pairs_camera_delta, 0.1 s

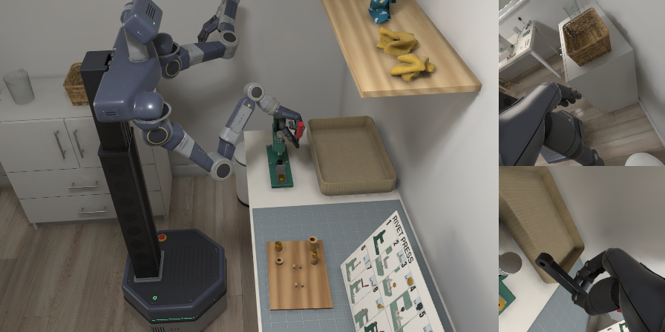R 166 -110 1826, 21 93 31, 95 -27 14, 7, tips 15 36 124, 24 57 126, 6 58 125, -10 42 56, -22 41 51. L -178 -613 2354, 8 66 74, 97 -22 10, 96, tips 15 12 123, 21 -106 124, 4 -106 125, -13 -107 122, -28 -104 102. Base. Camera 1359, -3 -76 -65

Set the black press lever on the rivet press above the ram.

R: position x=-10 y=-30 z=+38 rotation rx=+2.5 ry=-4.9 rz=-3.3 grip=-7 thumb thumb_x=+2 thumb_y=+17 thumb_z=-6 index index_x=-2 index_y=-10 index_z=-4 middle middle_x=-1 middle_y=-8 middle_z=-3 ring ring_x=+0 ring_y=+0 ring_z=+0 little little_x=+1 little_y=+0 little_z=+0 | L: position x=+0 y=+0 z=+0 | base forward=+0 left=+0 turn_left=+0.0
